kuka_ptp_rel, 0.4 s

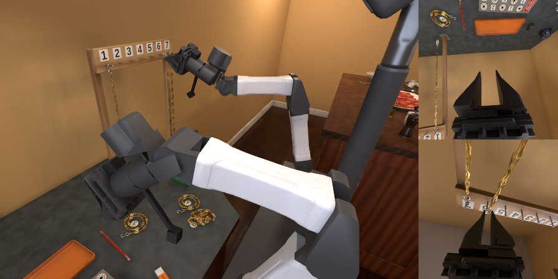R joints 24 16 78 -30 109 -20, 608 -134 1318, 91 5 41, 3 98 -18, 13. L joints -11 -22 104 48 90 -3, 371 361 1111, 76 14 -63, -15 99 4, 32. Camera 30 572 1497, 42 -76 -50, -86 -50 4

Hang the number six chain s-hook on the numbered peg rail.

R: PTP_REL {A1 -0.55, A2 3.12, A3 -3.09, A4 -0.33, A5 -0.08, A6 -0.27}
R: GRIP(10.0)
L: GRIP(31.5)
